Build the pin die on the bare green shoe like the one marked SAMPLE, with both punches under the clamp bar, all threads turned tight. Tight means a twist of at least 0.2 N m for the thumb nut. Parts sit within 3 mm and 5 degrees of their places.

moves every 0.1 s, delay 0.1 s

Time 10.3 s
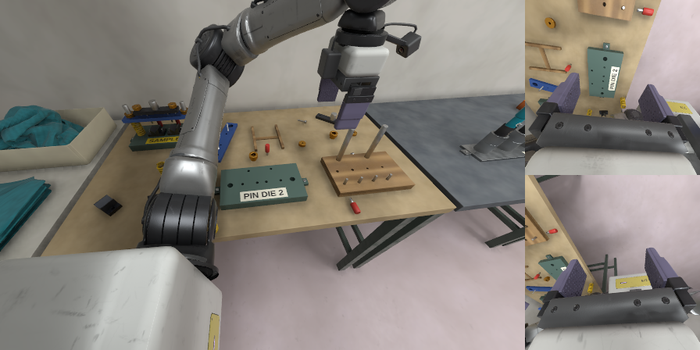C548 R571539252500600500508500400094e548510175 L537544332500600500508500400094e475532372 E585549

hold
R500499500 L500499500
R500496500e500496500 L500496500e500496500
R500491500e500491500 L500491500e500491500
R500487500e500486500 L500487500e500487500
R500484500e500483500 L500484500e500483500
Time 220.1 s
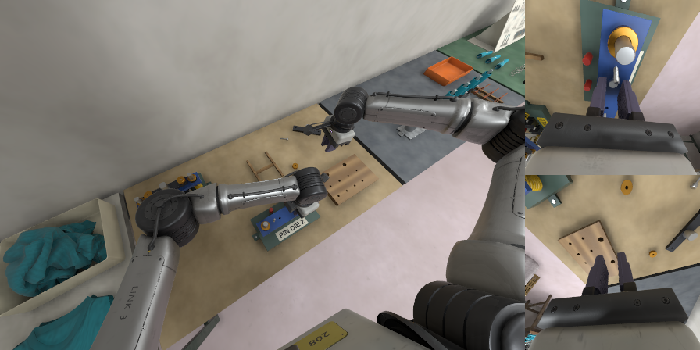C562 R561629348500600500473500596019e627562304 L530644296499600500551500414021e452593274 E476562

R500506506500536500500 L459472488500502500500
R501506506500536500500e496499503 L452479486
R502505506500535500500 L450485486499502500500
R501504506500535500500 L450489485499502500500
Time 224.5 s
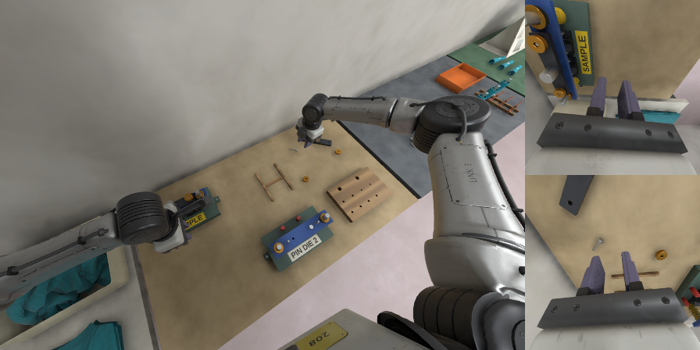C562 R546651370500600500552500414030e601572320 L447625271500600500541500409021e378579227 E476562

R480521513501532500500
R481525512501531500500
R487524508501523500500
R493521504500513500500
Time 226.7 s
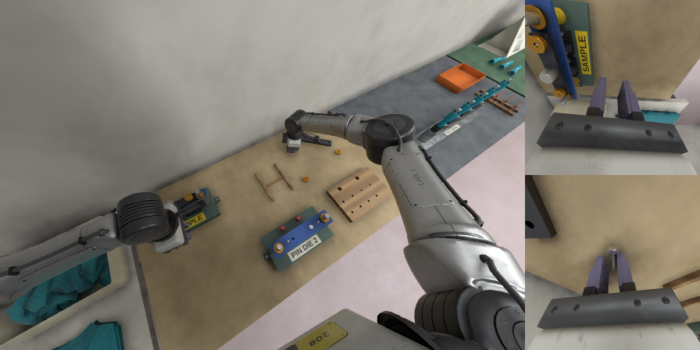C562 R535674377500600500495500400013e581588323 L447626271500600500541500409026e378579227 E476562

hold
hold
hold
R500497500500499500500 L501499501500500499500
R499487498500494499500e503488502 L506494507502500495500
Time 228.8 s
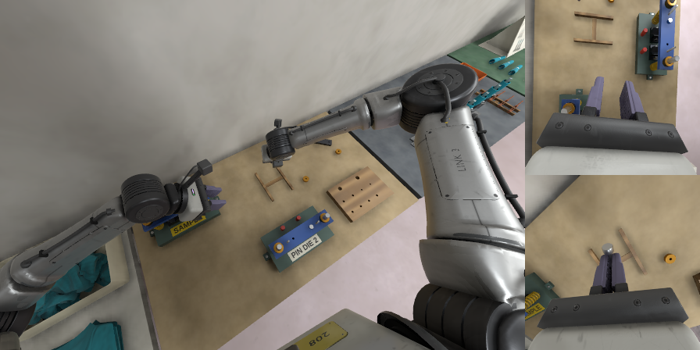C562 R511642343493593536598500520005e585559324 L472616293560576527541500409028e382592229 E476562

R481490478506466503500e504492498
R481490476506466504500e504491498
R481489475505466504500e505494498
R481489475504467505500e509499499
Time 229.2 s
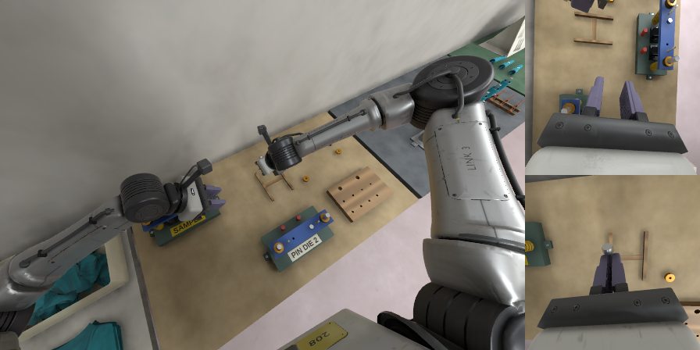C562 R503636332470589535575500566005e587556323 L472615293560576527541500409028e382592229 E476562

R481490474504467506500e510503499
R481490473504466507500
R481490471503466507500
R480488469501466506500e492488500
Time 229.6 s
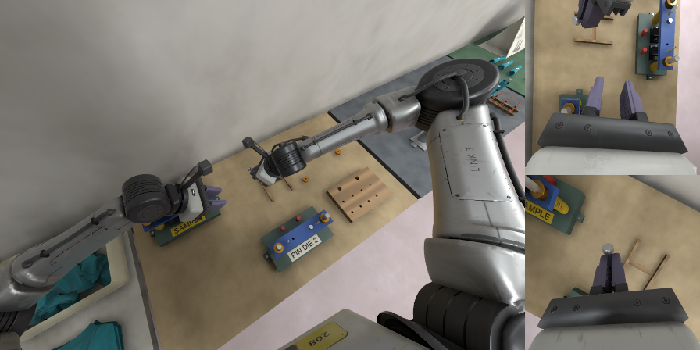C562 R494633321448583519533500594005e590556323 L472616293560576527541500409028e382592229 E476562

R479488468500467506500e489493501
R479489468500469507500e486492502
R481490468499471506500e476483501
R482491471499475505500e478485502
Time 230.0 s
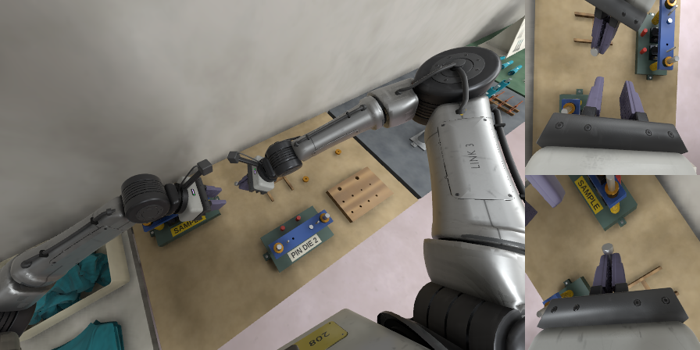C562 R485628306437577490485500599005e585552323 L472616293560576527541500409028e382592229 E476562

R484491475500479505500e485503502
R489494482499486503500e496513503
R496498491499494501500e500511502
hold
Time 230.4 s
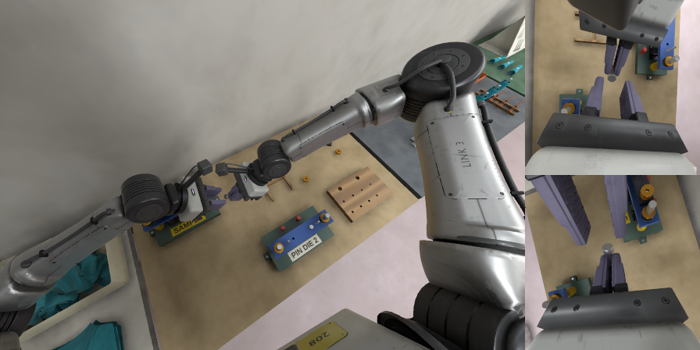C562 R479624297438574473460500592005e579551324 L472616293560576527541500409028e382592229 E476562

hold
hold
hold
L502504502
R500499500 L505508504
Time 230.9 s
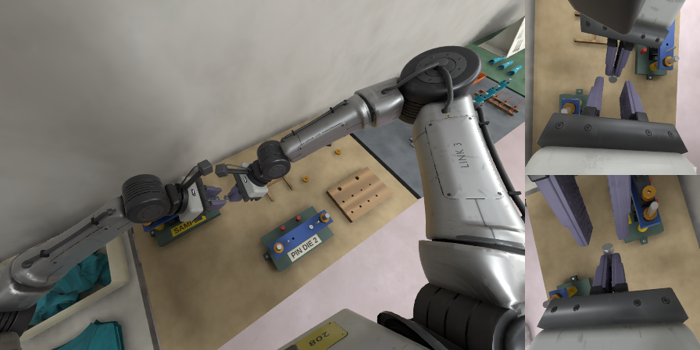C562 R479625297438574473460500592005e579552324 L472616293560576527541500409028e382592229 E476562

L507509504
L507508503
hold
hold
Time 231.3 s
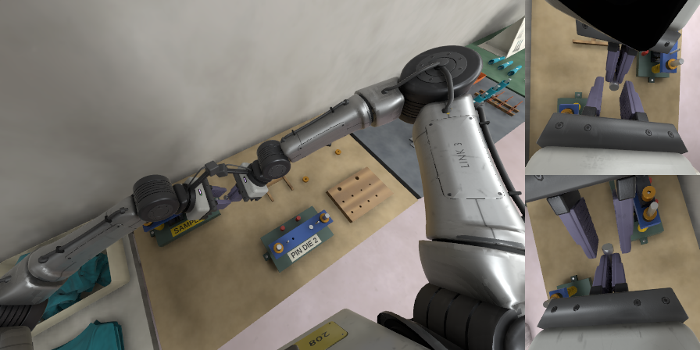C562 R479625297438574473460500592005e579552324 L475620295560576527541500409028e384595231 E476562

L499500500
hold
L500500500500500500472
hold
hold
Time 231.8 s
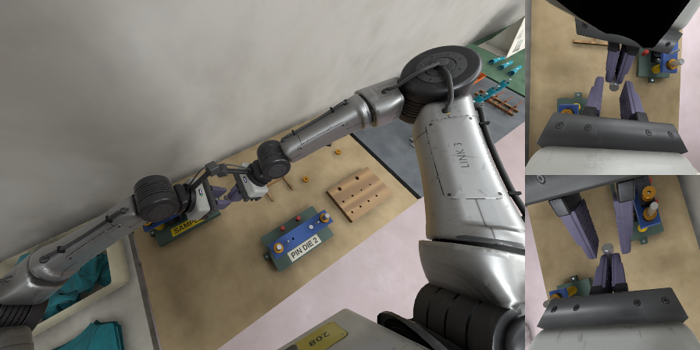C562 R479625297438574473460500592005e579552324 L475620295560576527541500409028e384595231 E476562

hold
hold
hold
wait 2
R500500500500499500526
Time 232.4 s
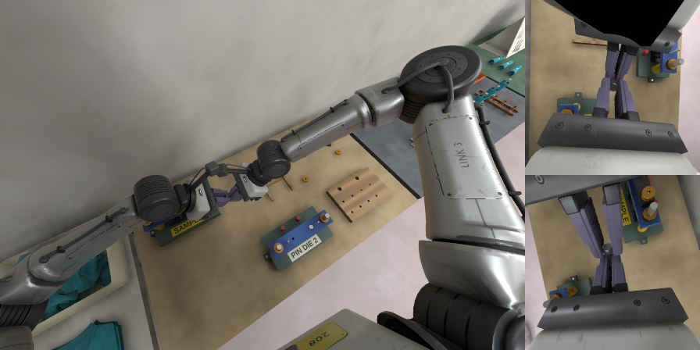C562 R479625297438574473460500592005e579552324 L475620295560576527541500409012e384595231 E476562

hold
hold
hold
hold
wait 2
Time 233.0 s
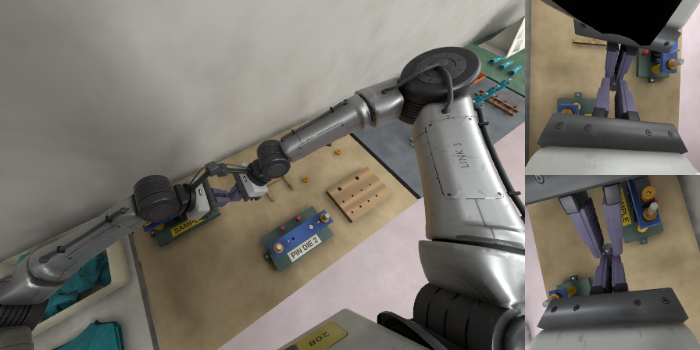C562 R479625297438574472459500591005e579553324 L475620295560576527541500409012e384595231 E476562

hold
hold
hold
hold
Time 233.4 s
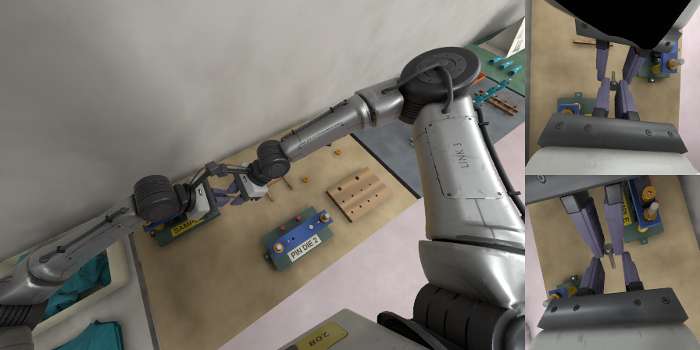C562 R479625297438574472459500591031e579553324 L475620295560576527541500409012e384595231 E476562

hold
R505495502
R513487506500501499500
R523484515501502498500
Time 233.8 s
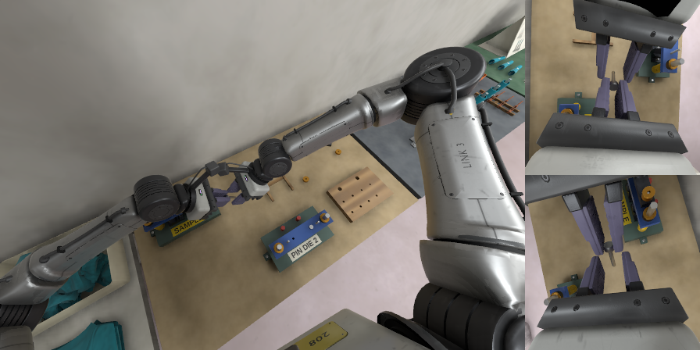C562 R481623298439574472459500591031e580553324 L474620295560576527541500409012e384595231 E476562

R531489526502504496500e537496491
R536497534502505495500e537497489
R537503537502506494500
R537506538502507492500
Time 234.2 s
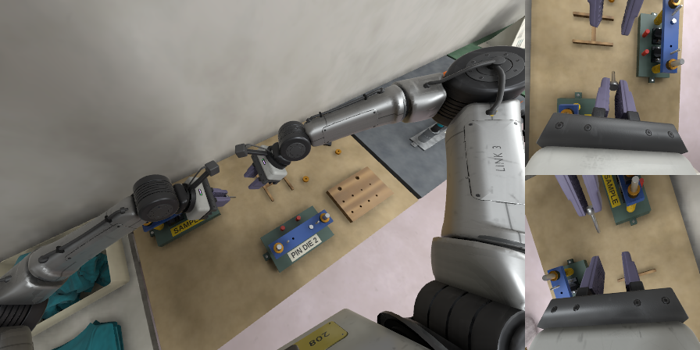C562 R495619310442578478465500594031e595550320 L475619295560576527541500409012e384594231 E476562

R536509539503507491500
R535511539503507491500 L506500499498500503500
R535512539502508491500 L516501497496499509500
R536512540502509491500 L526500496492497517500
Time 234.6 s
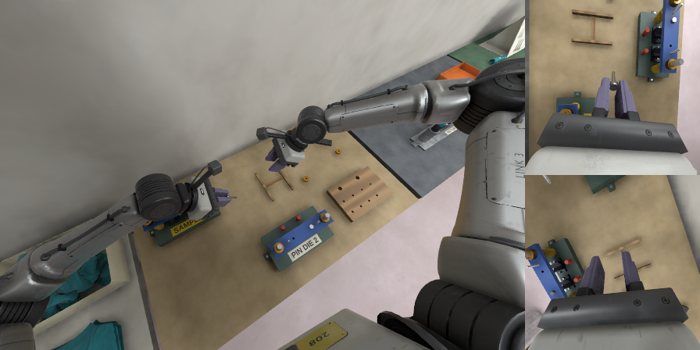C562 R511623327450586487476500597031e607552316 L476619295557578525541500409012e385594233 E476562

R536513540502509490500 L531500495489496524500e537471554
R535514539502509490500e508507497 L533500494487496528500e548465559
R535515539502509490500e507513498 L533499493485495528500
R535516538501509490500e505514499 L531498492487495524500
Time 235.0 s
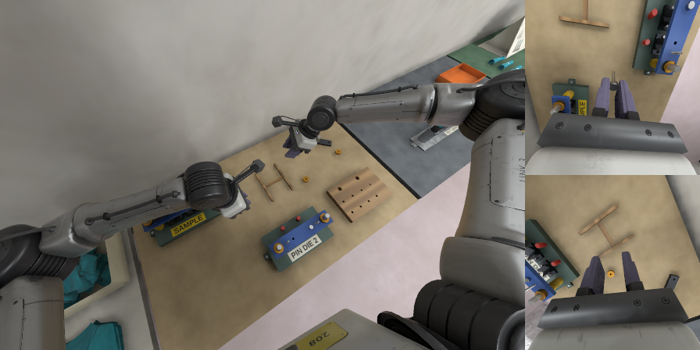C562 R526629344462592495489501599031e612555314 L490620292523596512547500412012e400584254 E476562

R535516538501509490500e498507502 L526498494490497518500
R534517537500508490500 L516499496494499510500
R532517537500508490500 L507499498498499504500
R532519537500508490500
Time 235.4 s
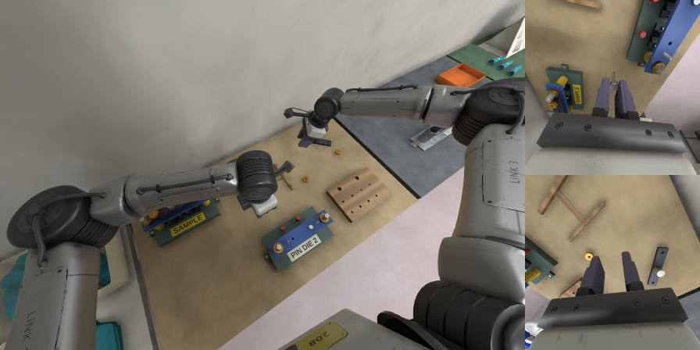C562 R542636361476597499502501600031e612559314 L499619290500600500550500414012e420575268 E476562

R532519536500508491500
R533520536500508491500e487517508
R533522536499507491500e483518509
R530525535499506492500
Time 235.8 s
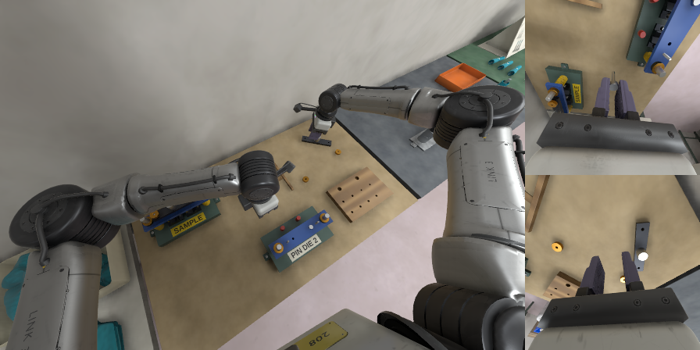C562 R557646377490599500514501599031e607565317 L499620290500600501551501414012e420575269 E476562

R527528533500506493500
R521528525500505495500
R512527514500503497500
R505520506500501498500
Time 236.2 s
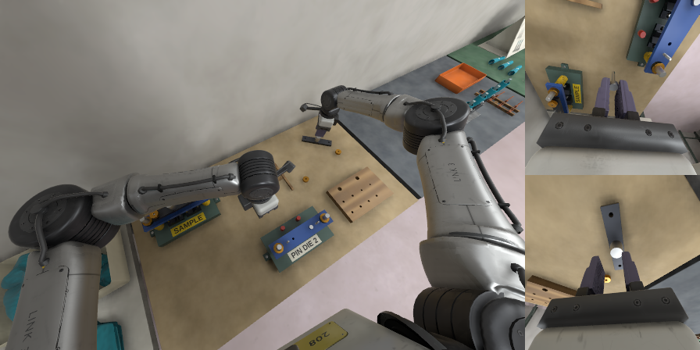C562 R567657389499600499522502597031e597574321 L499619290500600501551501414012e420575269 E476562

hold
R499501501
hold
hold
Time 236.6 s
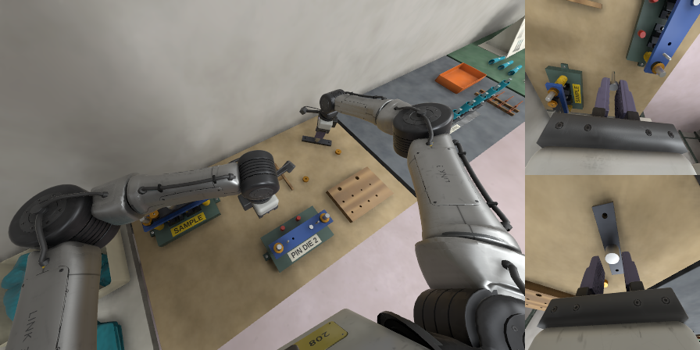C562 R568661390500600499523501597031e594579321 L499619290500600501551501414012e420575269 E476562

R499500499500500500518
hold
hold
hold
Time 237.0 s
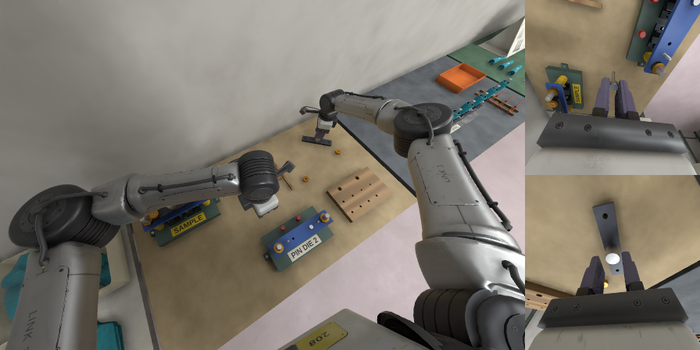C562 R568661390500600499523501597034e594578321 L499619290500600501551501414012e420575269 E476562

hold
hold
R500504500501500500500
R501510500502500499500
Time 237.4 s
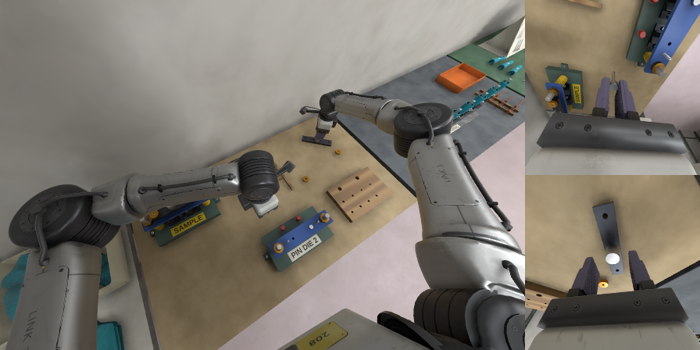C562 R568661390500600499523501597049e594578321 L499619290500600501551501414012e420575269 E476562

R501517499
R500523499
R500524500e488514500
R500520500
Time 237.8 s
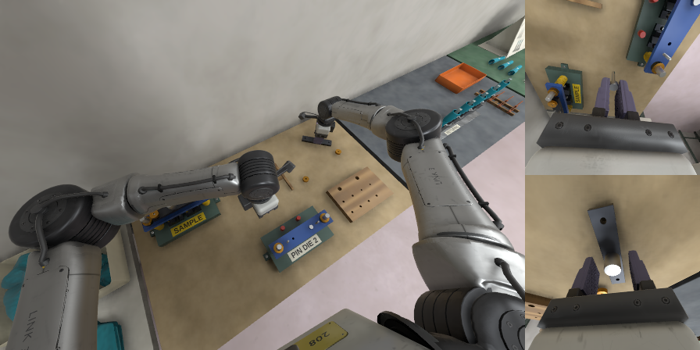C562 R568669389501600500523500597049e592583321 L499619290500600501551501414012e420575269 E476562

R500512501
hold
hold
hold
R500500499500500500460
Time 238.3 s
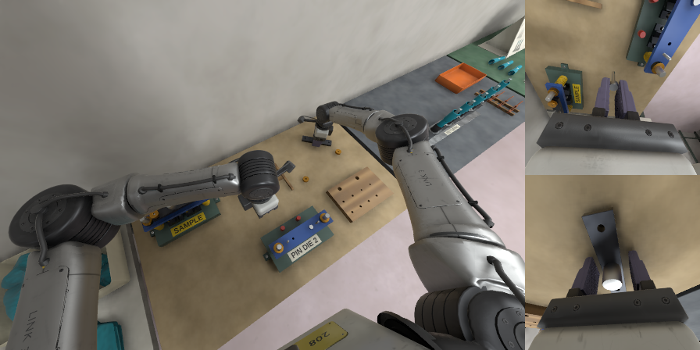C562 R568673390501600501523499597049e589587321 L499619290500600501551501414012e420575269 E476562

R500500499500500500460
R500500500500500500460
hold
R500500500500500500460
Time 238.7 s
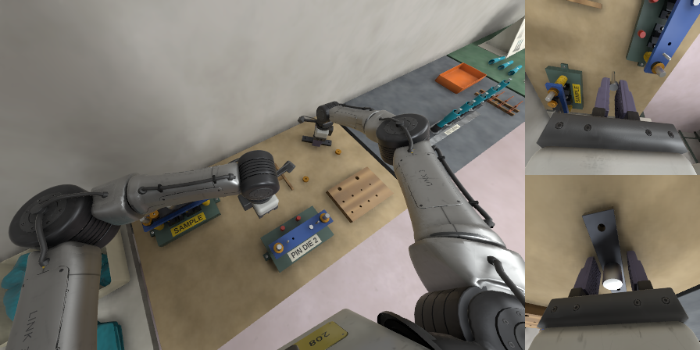C562 R568673390501600501523499597040e589586321 L499619290500600501551501414012e420575269 E476562

R500500500500500500465
hold
hold
R500494499500499500500
R500481497500496500500
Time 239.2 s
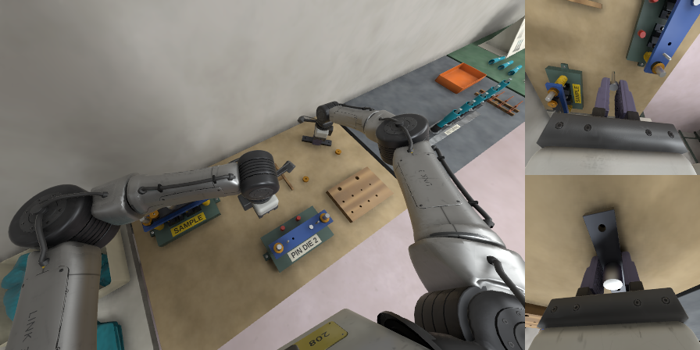C562 R568673390501600500523499597030e589587321 L499619290500600501551501414012e420575269 E476562

R500467492500490500500
R500457485500484500500
R499451478500479500500e537460490
R498451474499475501500e535463488
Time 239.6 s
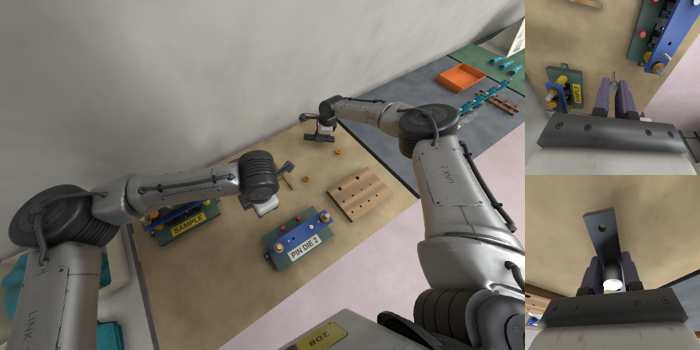C562 R568661385501600501508499600030e599576320 L499619290500600501551501414012e420575269 E476562

R498454473499474501500
R498456473499476500500
R498461475499481500500
R498469480500486500500
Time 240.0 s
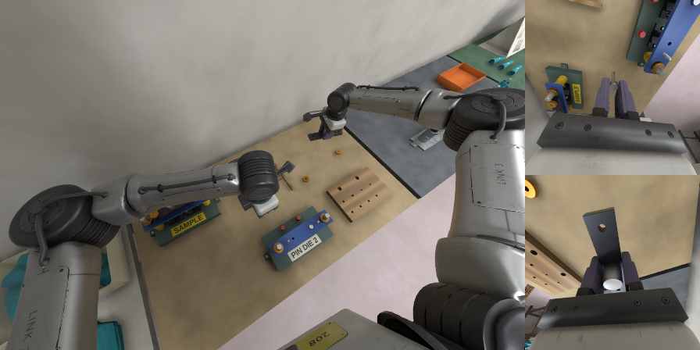C562 R567642373500600500472500596030e613563314 L499619290500600500551500414012e420575269 E476562

R499480488500492500500
R499490495
hold
R500498501
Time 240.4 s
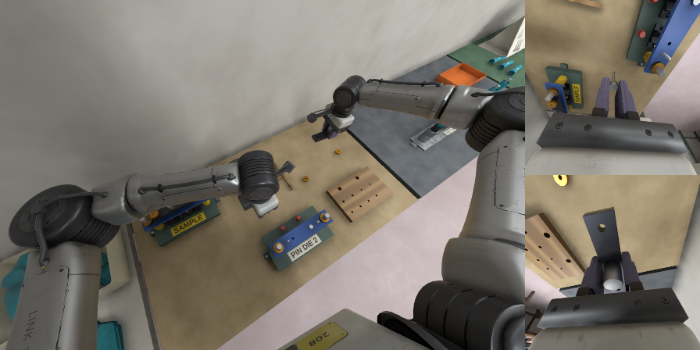C562 R567633367500600500459500591030e619560310 L499619290500600500551500414012e420575269 E476562

hold
hold
B499499500
B490498500
B475498500
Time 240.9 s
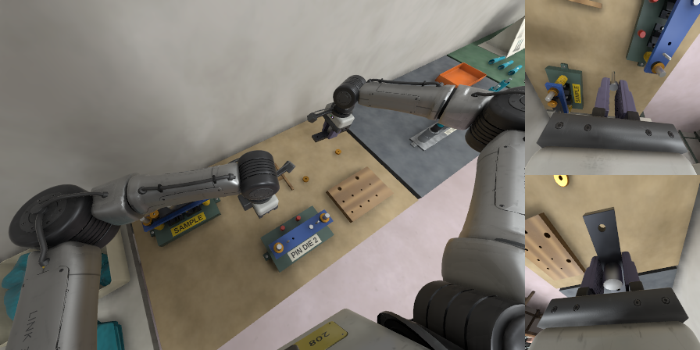C562 R567633367500600500459500591030e619560310 L499619290500600500551501414012e421575269 E476562

B462496500
B458495500
B463496500
B477497500
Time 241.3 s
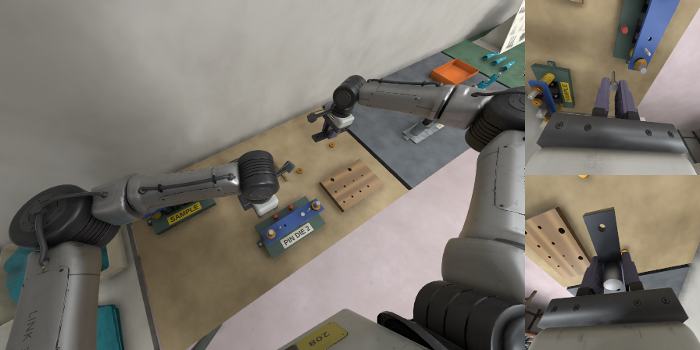C562 R567633367500600500459500591030e619560311 L500619289500600500551500414012e420575269 E476562

hold
hold
hold
hold
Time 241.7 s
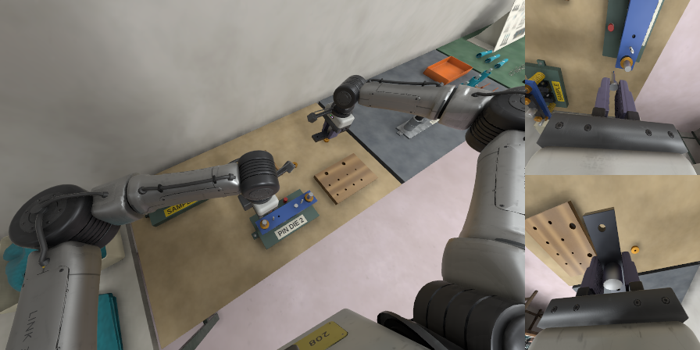C562 R567633367500600500459500591030e619560310 L499619290500600501551501414012e420575269 E476562

hold
hold
hold
L511494499
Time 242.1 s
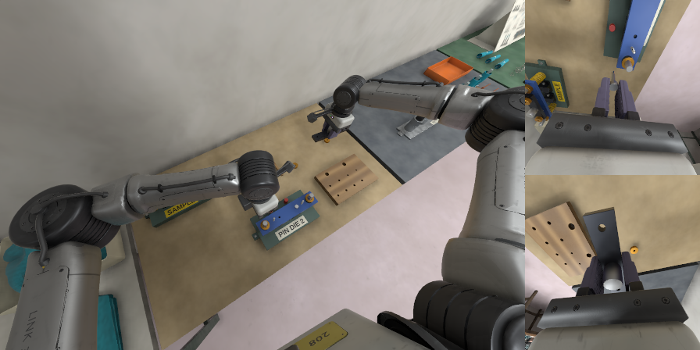C562 R567633367500600500459500591030e619560310 L499619290500600500551500414012e420575269 E476562

L523491497
L533501496
L535516495
L525532496
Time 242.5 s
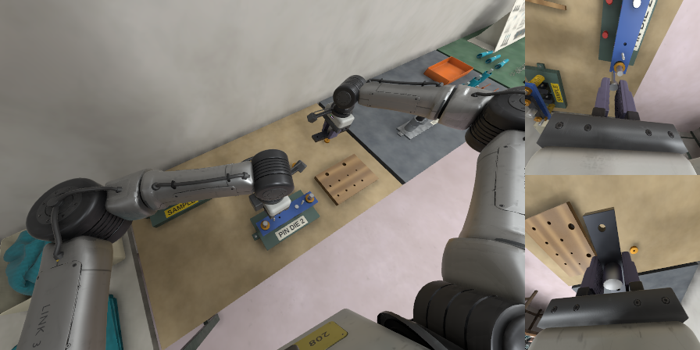C562 R567633367500600500459500591030e619560310 L508618289500600500551501414012e428575272 E476562

L511541498
L503539500
L500529500
L500515501
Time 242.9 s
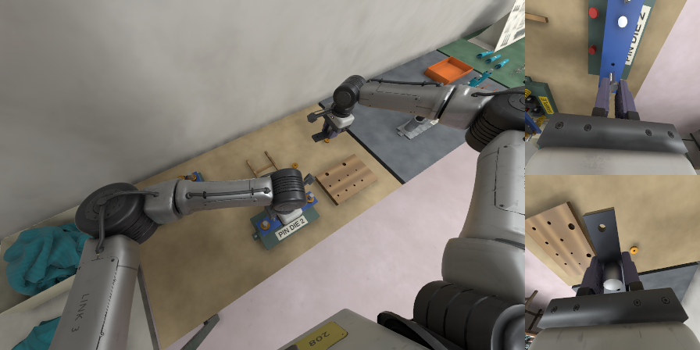C562 R567633367500600500459500591030e619560310 L515634287500600500551500414012e435584273 E476562

hold
L500500501499500500500
hold
hold
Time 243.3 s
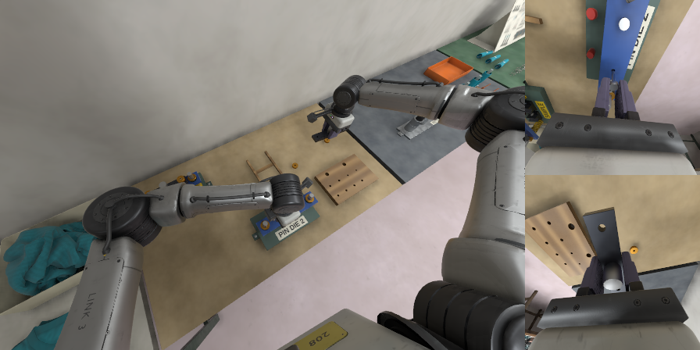C562 R567633367500600500459500591030e619560310 L515638287500600500551500414012e435586272 E476562

L500501500
L500503499
L500505500
L500506500
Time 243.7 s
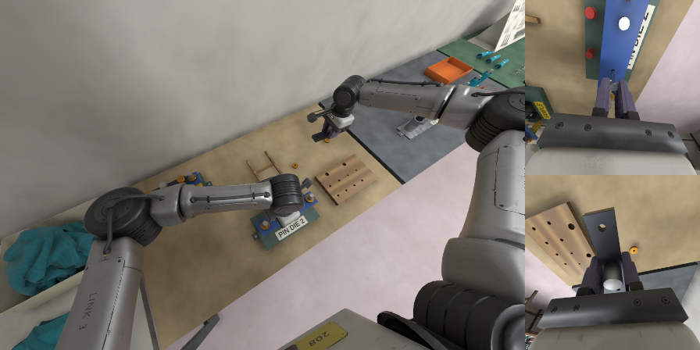C562 R567633367500600500459500591030e619560310 L515639287500600500551500414012e435587272 E476562

hold
hold
hold
L500509501
